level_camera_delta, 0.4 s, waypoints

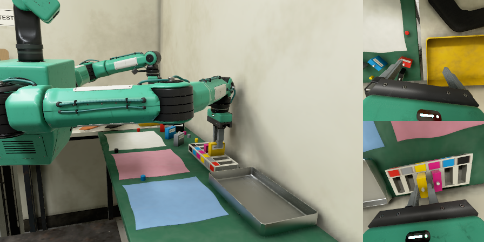R 142 352 1051, 0 100 0, -33 0 94, 21. L -142 281 1526, 0 100 0, -11 0 99, 110. Base. Camera 428, 1 25 97, 100 -2 0

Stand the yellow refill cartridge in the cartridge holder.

R499515500500500500495 L500500500500500500500 B500500500
